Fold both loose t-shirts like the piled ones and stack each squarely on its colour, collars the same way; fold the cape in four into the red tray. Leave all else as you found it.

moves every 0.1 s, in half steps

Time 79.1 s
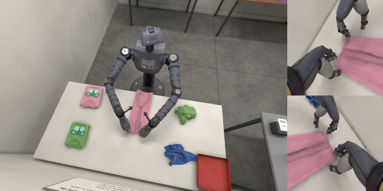C566 R468803310504600507541504409042t514518625i521576625m504576626r487576622l472578610e423765400 L503805298499600507576496565043t515482624i521424626m504424626r487423622l473422610e573754370

R518534449500506500500 L492528482501482499500l500499500
R520536456500506500500t500498500i500501500m500501500r500501500l500502500 L491528486500482500500t500501500l500498500
R517532467500508500500i500501500r500501500 L495526490500482500500l500499500
R512528478500508500500 L497522494500484500500
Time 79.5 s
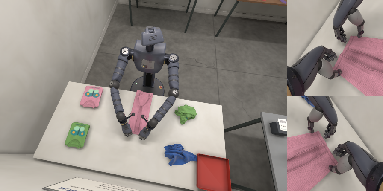C566 R472811300505600508537505407045t515517625i521577625m504577626r487577622l472580610e436764394 L502811294498600508566495575044t515483624i521424626m504423626r487423622l473420610e568756370

R505522491 L497520497
R501520499 L499518499500498500500
R497518500 L500516500
R500516500 L500514500e497500500
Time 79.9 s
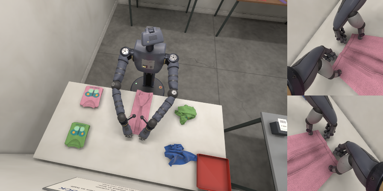C566 R473815299505600507535505406045t515516625i521577625m504577626r487577622l472580610e439766394 L501815294498600508563495577045t515483624i521424626m504423626r487423622l473420610e567758371

R500512500 L501514501
R500510500 L500510500
hold
Lm500499500
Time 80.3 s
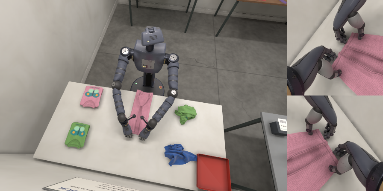C566 R473817299505600507535505406045t515516625i521577625m504577625r487578622l472580610e440767394 L501817294498600508563495577045t515484624i521424626m504424625r487423622l473420610e566758371

hold
L501506501
Rm500501500
Rt501500499
Rt500502499i500499500m501500500r500496500l500497500 Lt500499500i500502499r500503500l500503500
R500504503t501507499i500497500m500499500r500494500l500494500 L501506501t500495500i500504499m500501500r500506500l500507500
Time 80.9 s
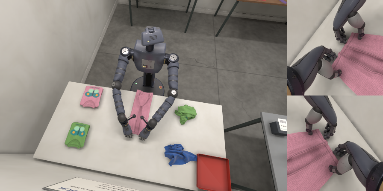C566 R473817299505600507535505406045t515516624i521577625m504577625r487577622l472580610e440767394 L501817294498600508563495577045t515483624i521424626m504423625r487423622l473421610e567758371

Rt501511499i500495499m500497500 L503506503t501490499i500506499m500502500
R499504504t501512499i500494499 Lt501488498i500506499
Rt500510499m500496500r500498500l500497500 L503506503t501490499i500505500m500504500r500503500l500502500
R497504503t500507499i500496500m500496500r500497500l500497500 L504506504t500493499i500505500m500504500r500503500l500503500
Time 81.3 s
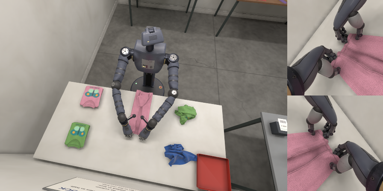C566 R473817299505600507535505406030t516527623i521571624m504574625r487571622l472574610e438767394 L502817294498600508564495577030t516473623i521431624m504425625r487429622l472427610e568758371

R497502503t500505499i500496500m500496500r500496500l500496500 L504504504t500495500m500505500r500503500
R499502504t500505499i500496500m500496500r500496500l500496500 L504504504t500495499i500505499m500505500r500504500l500504500
R499502504i500496500m500496500r500497500 L503504503t500495499r500504500l500504500
R499502504t500504500i500497500r500497500l501497499 L503504503t500495499i500504499m500504500r500504500l500504500
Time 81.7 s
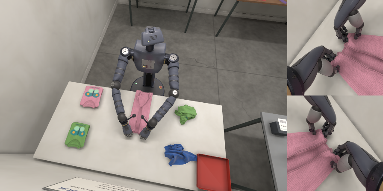C566 R472817300505600507535505406020t516533622i521567625m504569625r487567622l472569610e437768395 L502817295498600508564495577020t516468622i521435624m504430625r487434622l472432610e569758371

R497502503t500504500i500496500m500497500r500497500l501497499e492494500 L503504503i500503500l500503500
R497502503m500497500r500497500l500497500 L504504504r500502500
R497502503t500504499i500496499m500497499r500497500l500497500 Lt500497500i500503500m500502500r500502500l500502500
Rt500504499i499496499m500497499r500497500l500497500 L503504503t500497500i500503500m500503500r500503500l500503500
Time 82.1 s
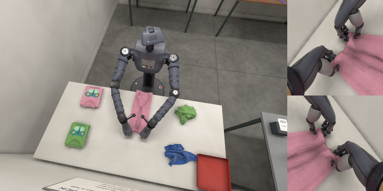C566 R472817301505600507535505406013t516536622i521563625m504566625r487564622l472566609e435767395 L503817296498600508564495577013t516464622i521438624m504433624r487437622l472435610e570758371

R500502503m500497500r500497500l500497500 L503504503
R499502504 L503504503t500497500i500503500m500503500r500503500l500503500
Rt500502500i500498500 L503504503i499503500m500503500
R497502503t500502500m500498500r500499500l500499500 L504504504t500497499i499504499r500503500l500502500
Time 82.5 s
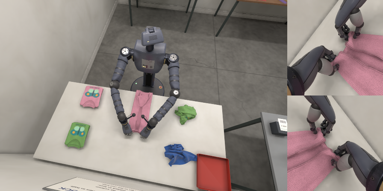C566 R472817302505600507535505406008t516539622i520561624m504563625r487561622l472563609e434767396 L503817296498600508564495577008t516462622i521440625m504436625r487440622l472438610e572758371

Ri500498500r500499500l500498500 L506504503t500497499i500504499m500503500l500503500
R497502503t500503500i500497500m500498500r500498500 L504504501t500497499i500504499r500503500
R499502504m500498500r500498500l500498500 L503504503
R499502504i500496499r500498500l500498500 L504504504m500502499
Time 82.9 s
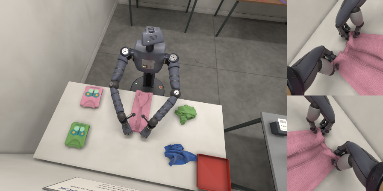C566 R472817302505600507535505406005t517541622i521560625m504561625r487559622l472561609e433768396 L504817297498600508564495577005t516461622i521442624m504438625r487443622l472441610e573758371

R497502503t499503499i500496499m500497499r500497500l500498500 Lt500497499i500504499
Ri500495499l500498500 L504504501
hold
Rt500503499 Ll500501500
